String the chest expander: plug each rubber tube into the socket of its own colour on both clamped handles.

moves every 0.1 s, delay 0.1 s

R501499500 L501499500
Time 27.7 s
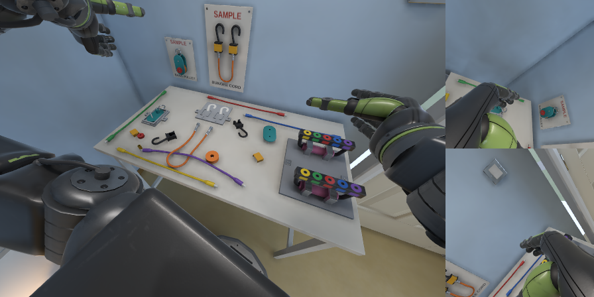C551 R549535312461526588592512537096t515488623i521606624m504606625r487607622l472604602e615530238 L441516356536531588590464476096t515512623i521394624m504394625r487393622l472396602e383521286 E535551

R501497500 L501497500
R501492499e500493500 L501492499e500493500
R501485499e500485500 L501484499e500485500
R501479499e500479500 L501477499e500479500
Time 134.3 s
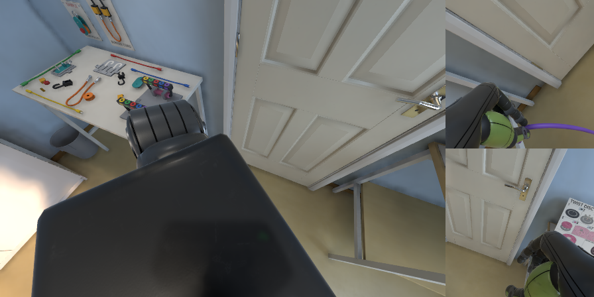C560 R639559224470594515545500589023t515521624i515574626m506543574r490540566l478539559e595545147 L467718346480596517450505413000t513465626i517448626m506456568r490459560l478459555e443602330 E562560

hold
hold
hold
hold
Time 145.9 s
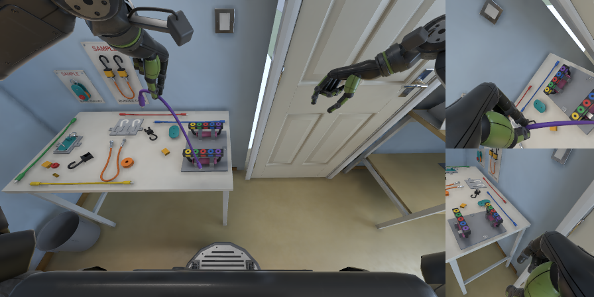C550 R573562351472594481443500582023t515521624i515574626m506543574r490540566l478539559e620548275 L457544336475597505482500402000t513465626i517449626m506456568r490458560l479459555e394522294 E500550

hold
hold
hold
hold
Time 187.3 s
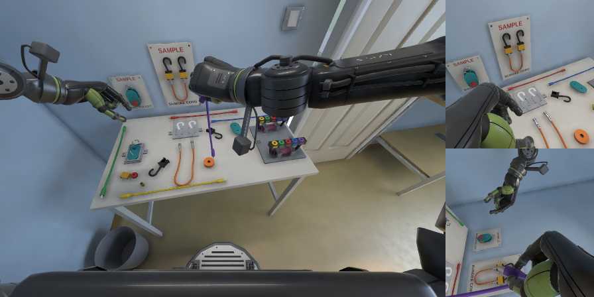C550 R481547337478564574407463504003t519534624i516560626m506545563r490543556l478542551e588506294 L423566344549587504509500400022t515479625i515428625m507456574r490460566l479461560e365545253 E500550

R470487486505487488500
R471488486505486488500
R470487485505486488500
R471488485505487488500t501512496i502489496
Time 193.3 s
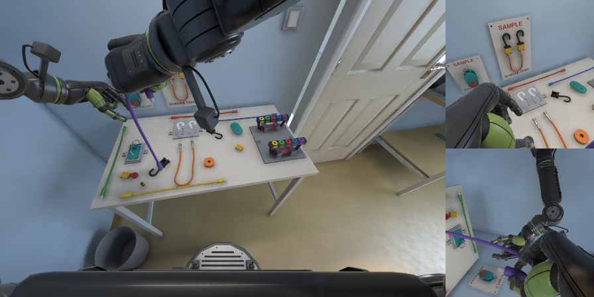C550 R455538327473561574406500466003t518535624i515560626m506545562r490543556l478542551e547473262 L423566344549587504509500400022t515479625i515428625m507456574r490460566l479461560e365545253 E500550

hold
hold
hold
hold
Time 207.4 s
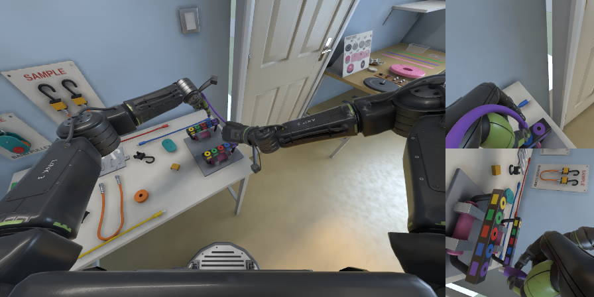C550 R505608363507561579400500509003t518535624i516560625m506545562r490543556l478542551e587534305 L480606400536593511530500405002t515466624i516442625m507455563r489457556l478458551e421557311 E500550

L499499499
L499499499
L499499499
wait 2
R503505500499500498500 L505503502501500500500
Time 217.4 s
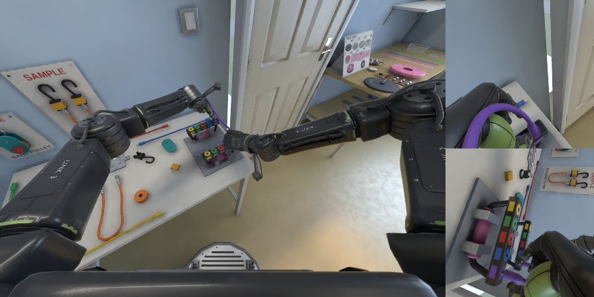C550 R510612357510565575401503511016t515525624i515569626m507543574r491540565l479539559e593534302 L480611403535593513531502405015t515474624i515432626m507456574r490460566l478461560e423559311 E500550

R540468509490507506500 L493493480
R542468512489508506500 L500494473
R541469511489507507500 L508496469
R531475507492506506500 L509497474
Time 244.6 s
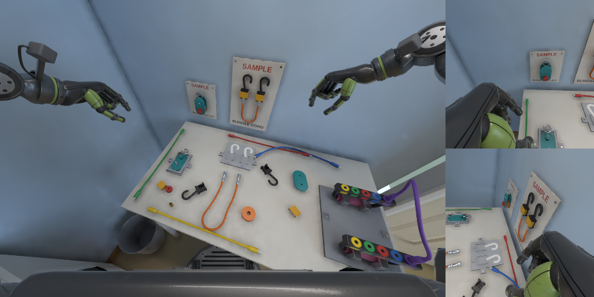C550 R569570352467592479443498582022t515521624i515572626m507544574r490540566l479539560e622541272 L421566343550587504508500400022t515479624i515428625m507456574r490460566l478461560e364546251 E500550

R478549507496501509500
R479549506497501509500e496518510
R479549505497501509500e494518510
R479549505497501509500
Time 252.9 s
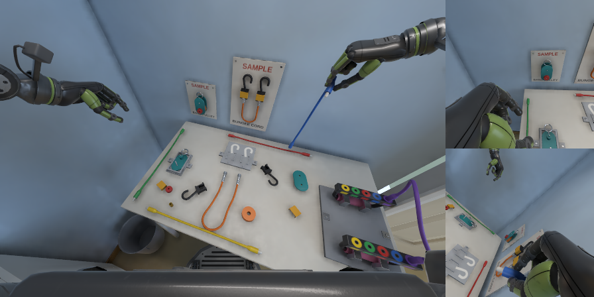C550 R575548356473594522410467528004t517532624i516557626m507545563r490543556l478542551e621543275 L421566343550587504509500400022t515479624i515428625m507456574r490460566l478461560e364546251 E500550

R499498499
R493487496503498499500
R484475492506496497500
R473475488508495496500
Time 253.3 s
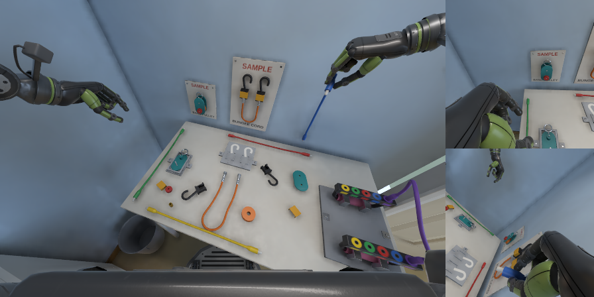C550 R572543355474593525409468524004t517532624i516557626m507545563r490543556l478542551e620542275 L421566343550587504509500400022t515479624i515428625m507456574r490460566l478461560e364546251 E500550

R465481486509495497500
R459489485508495497500
R457495484508495497500e500496499
R456498484508495497500
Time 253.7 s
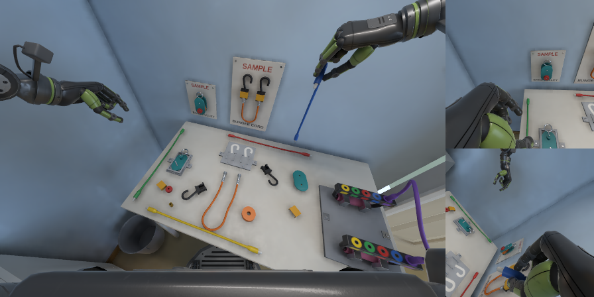C550 R558538350476591534406470515004t517532624i516557626m507545563r490543556l478542551e620541276 L421566343550587504509500400022t515479624i515428625m507456574r490460566l478461560e364546251 E500550

R456499483508495497500t501514496i502488496
R455499483508495497500t501512496i502489496
R456499484509495498500
R456499484509495498500
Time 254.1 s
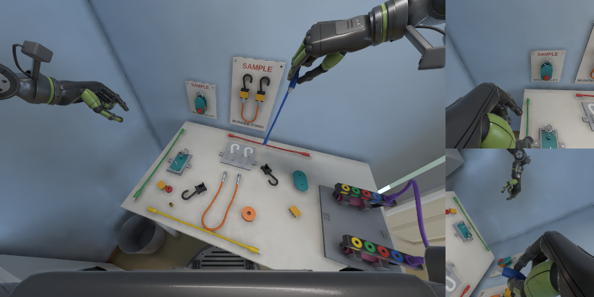C550 R536538343477587544404473503004t517533624i516558626m507545563r490543556l478542551e618539278 L421565343550587504509500400022t515479624i515428625m507456574r490460566l478461560e364546251 E500550

R456499484508495497500t500512497e489493515
R455499484508495497500e487489516
R455499484508495497500e485488517
R456499483508495497500e482489519
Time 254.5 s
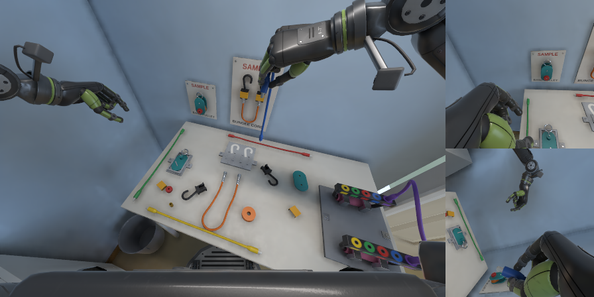C550 R517538336478582552403478493004t517533624i516558626m507545563r490543556l478542551e613535285 L421566343550587504509500400022t515479624i515428625m507456574r490460566l478461560e364546251 E500550

R457498483508495498500e479489520
R456498484509494498500e477486520
R456499484509494497500
R456499484508495497500
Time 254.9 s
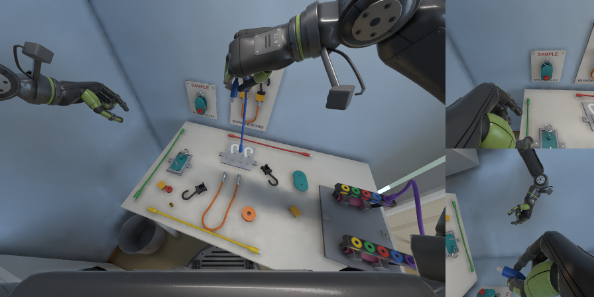C550 R498538330477576560403484483004t517533624i516558626m507545563r490543556l478542551e603529294 L421566343550587504509500400022t515479624i515428625m507456574r490460566l478461560e364546251 E500550

R457499484508495497500
R457499483508495497500
R457499483508495498500
R457499484508495498500e461482513
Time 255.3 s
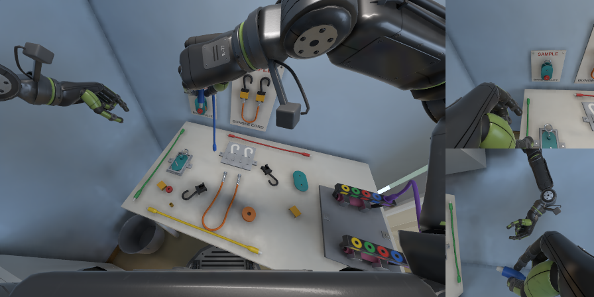C550 R479538323476570567404491474004t517533624i516558626m507545563r490543556l478542551e587522302 L421566343550587504509500400022t515479624i515428625m507456574r490460566l478461560e365546251 E500550

R458498484509495498500
R463498485508495497500t500514496i502488496
R469499488506496498500t500512496i502489496
R477499491505497499500
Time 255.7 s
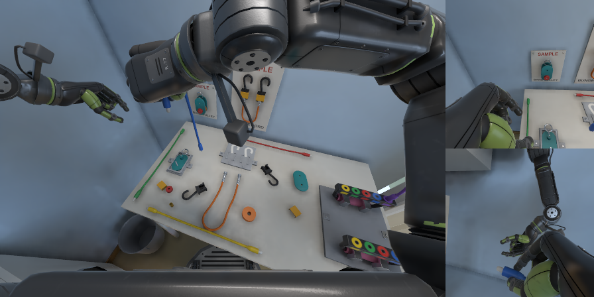C550 R462538318474564572406498467004t517533624i516558626m507545563r490543556l478542551e572516306 L421566343550587504509500400022t515479624i515428625m507456574r490460566l478461560e365546251 E500550

R484499493504498499500
R493498495
hold
hold
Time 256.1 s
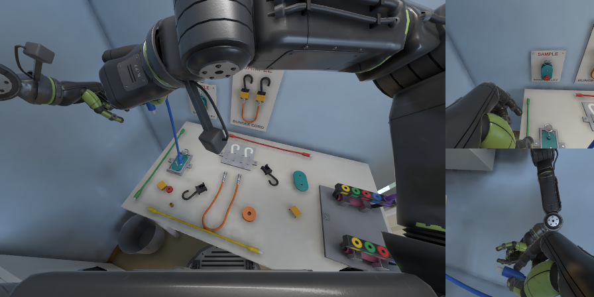C550 R458538316473562574406501466004t517533624i517558626m507545563r490543556l478542551e567514306 L421566343550587504509500400022t515479624i515428625m507456574r490460566l478461560e365546251 E500550

R501499499
hold
B499499497
B496497490
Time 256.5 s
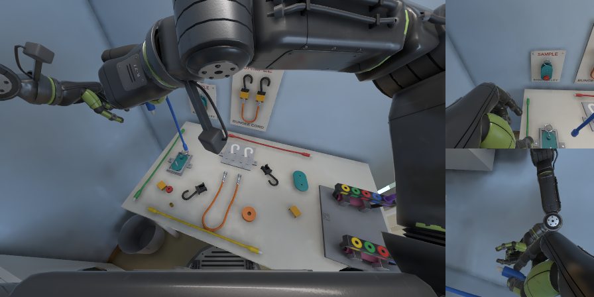C550 R457538316473562574406500465004t517533624i517558626m507545563r490543556l478542551e567515306 L421566343550587504509500400022t515479624i515428625m507456574r490460566l478461560e365546251 E500550

B492494479
B487491468
B483488458
B480486449
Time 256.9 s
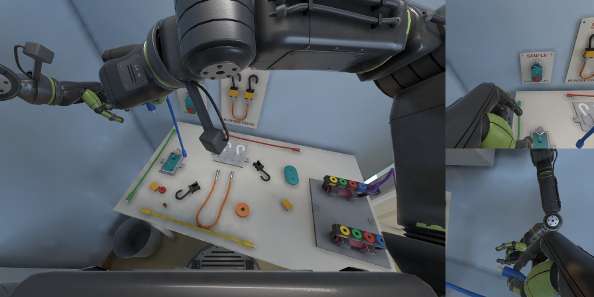C550 R458538316473562574406500466004t517533624i517558626m507545563r490543556l478542551e568514306 L422566342550587504508500400022t515479624i515428625m507456574r490460566l478461560e365546250 E500550

B476484441
B473482434
B471481428
B470480424
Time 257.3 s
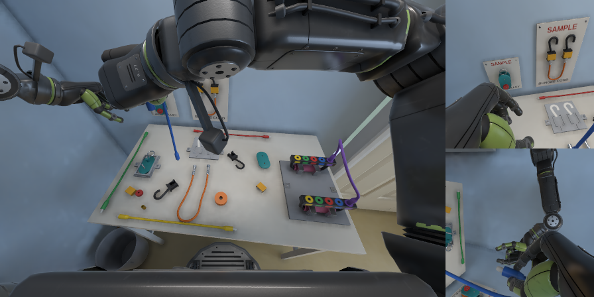C550 R458538316473562574406500465004t517533624i517558626m507545563r490543556l478542551e567514306 L421566342550587504508500400022t515479624i515428625m507456574r490460566l478461560e365546250 E500550

B468480422
B467479419
B467479420
B468479421
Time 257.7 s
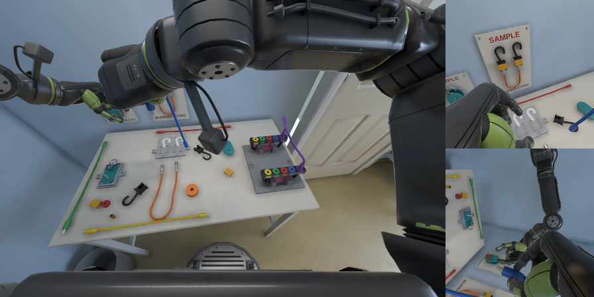C550 R457538316473562574406500465004t517533624i517558626m507545563r490543556l478542551e566514306 L421566342550587504508500400022t515479624i515428625m507456574r490460566l478461560e365546251 E500550

B469480423
B471481428
B473482433
B476484441
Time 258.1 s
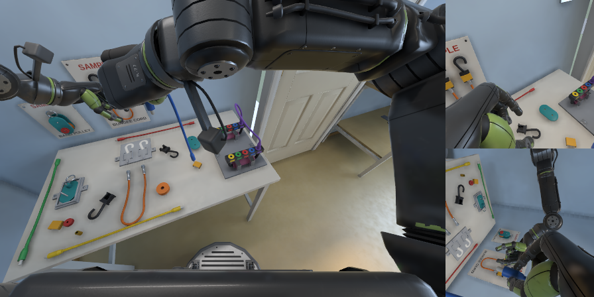C550 R457538316473561574406500465004t517533624i517558626m507545563r490543556l478542551e563514310 L421566343550587504508500400022t515479624i515428625m507456574r490460566l478461560e363546249 E500550

B479486448
B483488458
B487491467
B491494477
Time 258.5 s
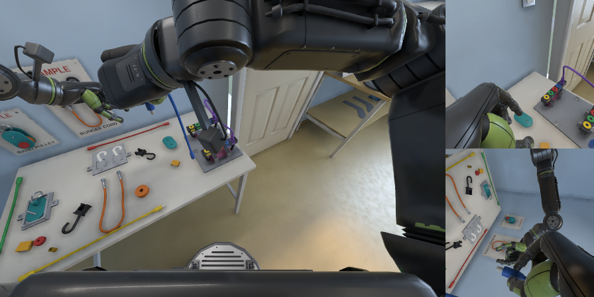C550 R457538316473561574406500465004t517533624i517558626m507545563r490543556l478542551e564515309 L421566343550587504509500400022t515479624i515428625m507456574r490460566l478461560e363546251 E500550

B495497488
hold
hold
hold
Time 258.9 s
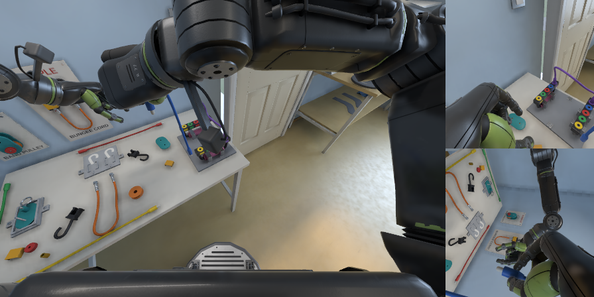C550 R457538316473561574406500465004t517533624i517558626m507545563r490543556l478542551e566515307 L421566343550587504509500400022t515479624i515428625m507456574r490460566l478461560e365546251 E500550

hold
hold
hold
hold
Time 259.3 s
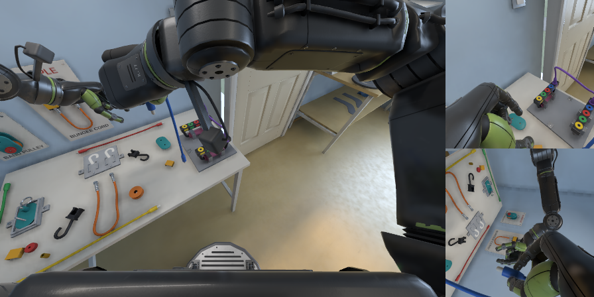C550 R457538316473561574406500466004t517533624i517558626m507545563r490543556l478542551e567515306 L421566343550587504508500400022t515479624i515428625m507456574r490460566l478461560e365546251 E500550

R501499499
hold
hold
R501502499500498500500 L500514495500500501500
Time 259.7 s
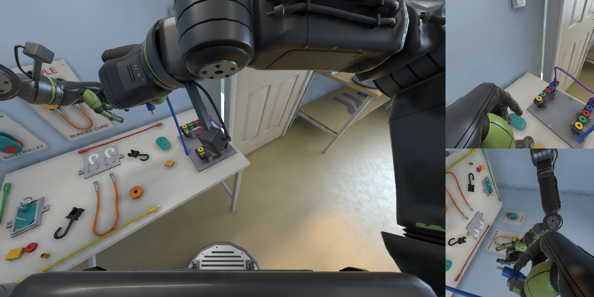C550 R457538316473562574406500465004t517533624i517558626m507545563r490543556l478542551e567515306 L421566343550587504509500400022t515479624i515428625m507456574r490460566l478461560e365546251 E500550

R500505499500496500500 L499530492500500503500
R498510499500493500500 L498538491500500503500
R497513499500491500500 L498538491500500503500
R497518500500489500500 L498538491500500503500
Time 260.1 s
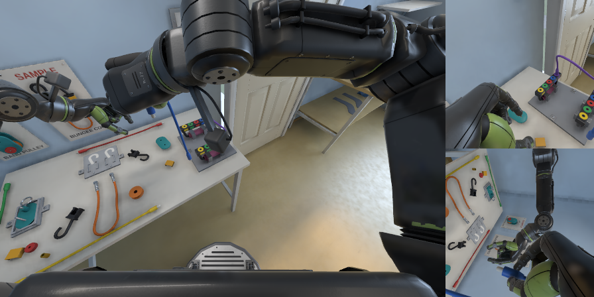C550 R456542316466562571410500457004t517533624i517558626m507545563r490543556l478542551e568519308 L420581340546588504508500400022t515479624i515428625m507456574r490460566l478461560e364547246 E500550

R497522500500487500500 L499537491500500504500
R497525500500488500500 L499537491500500504500
R498525500500490500500 L498537492500500503500
R499521499500494500500 L498537492500500503500
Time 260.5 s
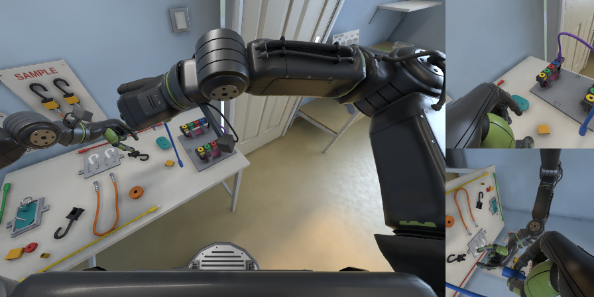C550 R454552316455562564418500442004t517533624i517558626m507545563r490543556l478542551e569529311 L419597336542591504508500400022t515479624i515428625m507456574r490460566l478461560e364548243 E500550

R500518499 L499537491499500503500
R500513498500499500500 L502535492500500503500
R501509498 L506533494500500502500
R501509499 L510531496500500502500
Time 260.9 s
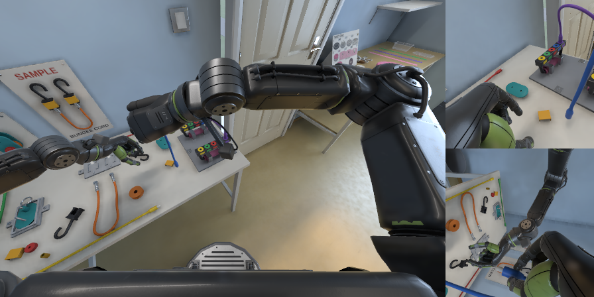C550 R453559316453562563420500440004t517533624i517558626m507545563r490543556l478542551e570533312 L419613333539592503508500400022t515479624i515428625m507456574r490460566l478461560e364550244 E500550

R501510499 L512528497
R501510499 L515525499
R501510498e500504501 L517523500
R501510498 L519522500
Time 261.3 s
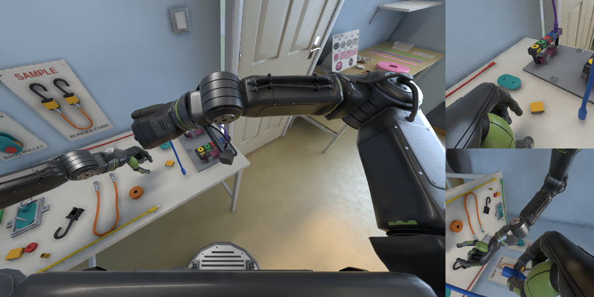C550 R453564316453562563420500440004t517533624i517558626m507545563r490543556l478542551e570536312 L425625333538593503508500400022t515479624i515428625m507456574r490460566l478461560e365554250 E500550

R501509499 L519519500
L513511500
R502501499
hold
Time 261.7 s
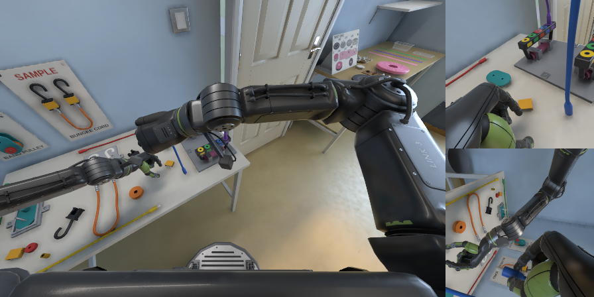C550 R453566316453562563420500440004t517533624i517558626m507545563r490543556l478542551e570538312 L430631333538592503508500400022t515479624i515428625m507456574r490460566l478461560e366558253 E500550

R501499498
hold
hold
hold
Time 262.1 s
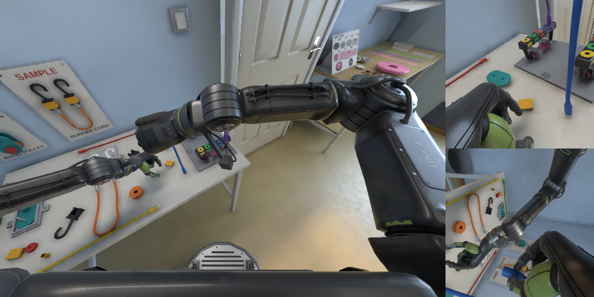C550 R453566316453562563420500440004t517533624i517558626m507545563r490543556l478542551e570538313 L430631333538593503508500400022t515479624i515428625m507456574r490460566l478461560e366558254 E500550

R502499499
hold
hold
hold
L512504502499500499500t500496500i500505500e503503511
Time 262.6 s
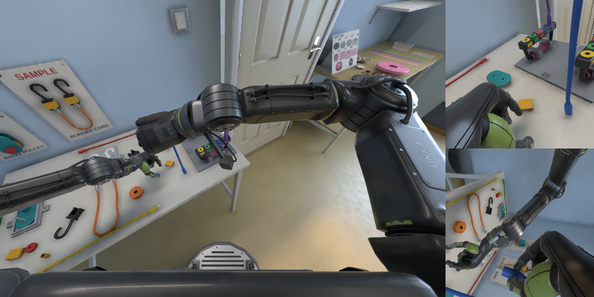C550 R453566316453562563420500440004t517533624i517558626m507545563r490543556l478542551e570538312 L429631333538593503508500400022t515479624i515428625m507456574r490460566l478461560e366558254 E500550

L523508505498500497500
L528509507498500495500
L528509506499500495500t500497500i500503500r500500499
L527508505499500496500t501490498i502511497m500500498r500500497l500499498
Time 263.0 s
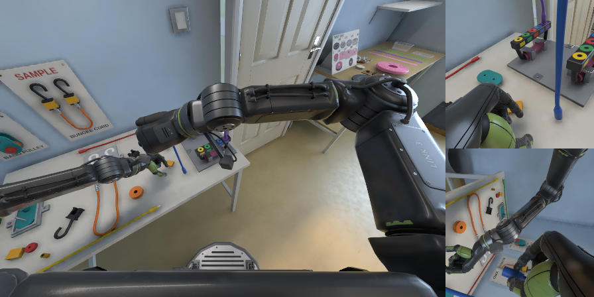C550 R453566316453562563420500440004t517533624i517558626m507545563r490543556l478542551e570538312 L437634335541591501508498400016t515475624i515432625m507456574r490460566l478461560e368561260 E500550

L524507503499499497500t500497500i500504499m499500500r500500499l501500500
L522504502t499502501i499497501r500500501
Rt501512496i501489496 L520502501i499493502l500500501
L519501501t500503501m500500501
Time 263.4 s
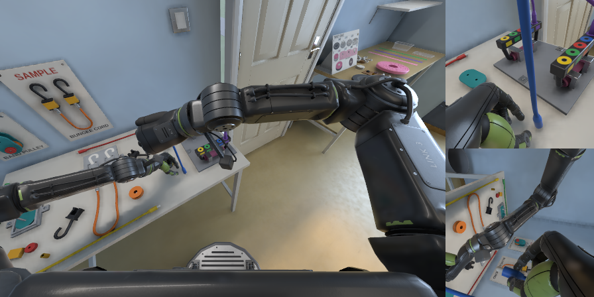C550 R453566316453562563420500440004t517533624i517558626m507545563r490543556l478542551e570538312 L447637337546589500509496400010t515471624i516437625m506456573r490460565l479461559e372567266 E500550

L516501501t500501500
L510500500
hold
hold
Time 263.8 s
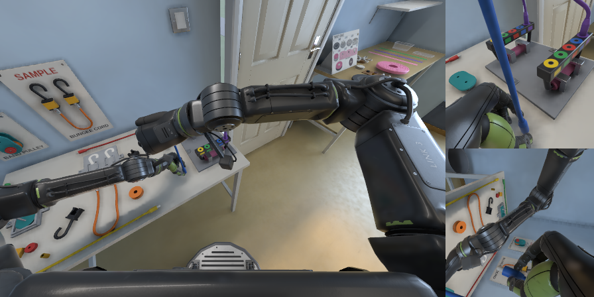C550 R453566316453562563420500440004t518533624i516558626m507545563r490543556l478542551e570538312 L454638338546589501509496400015t515474624i515433626m506456574r490460566l478461559e375570270 E500550

hold
hold
L500498500t500495500i500505500
hold
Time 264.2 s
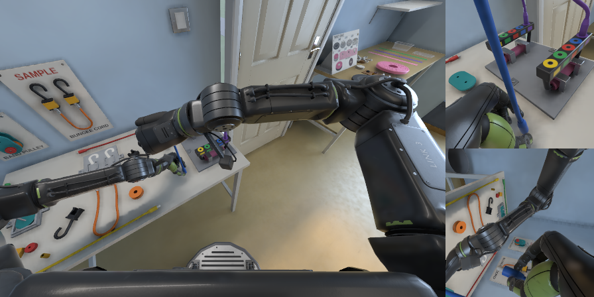C550 R453566316453562563420500440004t518533624i516558626m507545563r490543556l478542551e570538312 L453638338546589501509496400013t515473624i515433626m506456574r490460566l478461559e375570270 E500550

Lt500495500i500506500
L500499499t500496500i500506500
Lt500496500i500506500
Lt500496500
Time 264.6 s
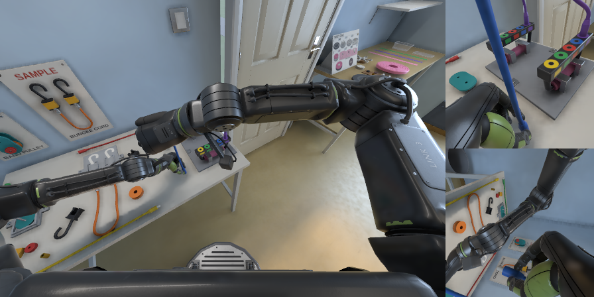C550 R453566316453562563420500440004t518533624i516558626m507545563r490543556l478542551e570538312 L453638338546589501509496400005t515468625i515440626m506456574r490460566l478461559e375570270 E500550

Lt501488496i502513495m500500499r500500499l501500499
Rt499511497i502488496 Lt503476490i505525489m500500497r500500497l501500497
Lt504466483i507533481
Li507532483m500500497r500500497l501500497
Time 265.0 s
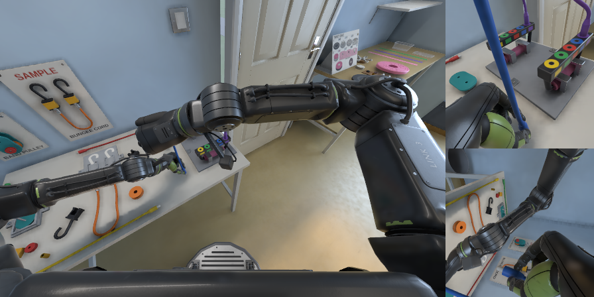C550 R453566316453562563420500440004t518533624i516558626m507545563r490543556l478542551e570538312 L453638338545589501509496400002t515466624i516442625m506456572r490460564l479461558e375570270 E500550

Lt504467484i507533482m500500497r500500497l501500498
Lm500500497l500500498
R503499499 L501497500m500500497r500500497l500500498
R510499503501502501500 L501490505500499500500e500493505
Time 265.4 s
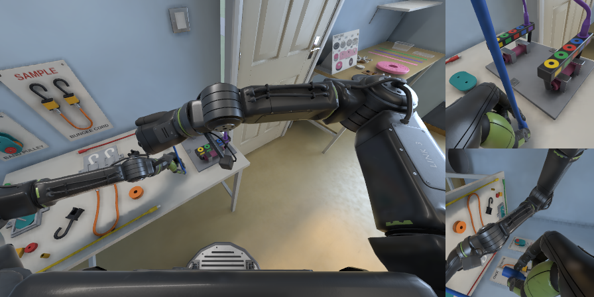C550 R454566316453562563420500440004t517533624i516558626m507545563r490543556l478542551e570538312 L453637338546589500509496400002t515466624i516442625m506456569r490460560l479461554e375570270 E500550

R520500507501506501500 L502482511500498501500m500500497r500499497l500499498
R533500513500510500500 L503471517500496501500
R542500517500512500500 L503463522501495502500m500500497r500499498l500499498
R545502519500513500500t500513496i502487496 L503459525501495502500
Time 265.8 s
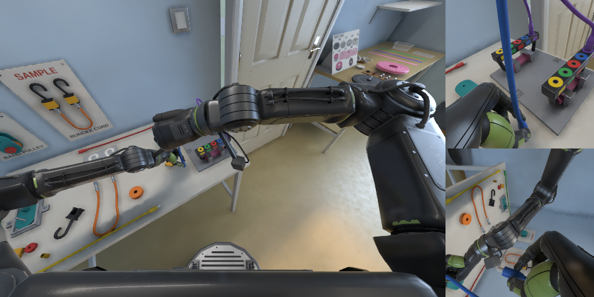C550 R464566321459562568414500449004t517533624i516558626m507545563r490543556l478542551e577539310 L453629344545589503513496401002t515466624i516442625m506456566r490459558l479460553e375567273 E500550

R543505521500513500500t500512496i502489496 L503460525500494502500m500500497r499499499l500499499
R538509523500514500500 L502461526500494502500
R532514525500513500500i502488496 L503465528501495502500
R525520526500512499500 L504470530501495502500m500499499r500499499e515489523
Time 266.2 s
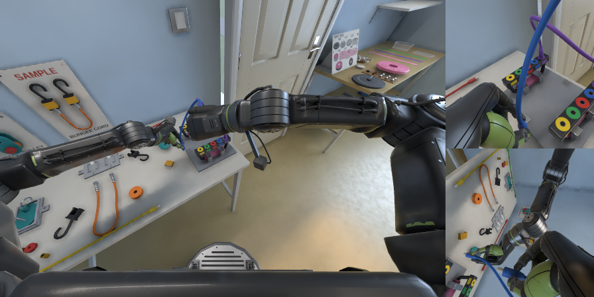C550 R481570331473561574406499466004t517533624i516558626m507545563r490543556l478542551e591542305 L454612356541591507521498402002t515466624i516442625m506456563r490458557l478459551e378562280 E500550

R519524527500512499500t500511497 L505476532500495502500e517489524
R513528527500511500500 L506484534500496502500e519492524
R508530526500509500500 L507492536501497501500
R504531525501508500500 L508498536501497501500
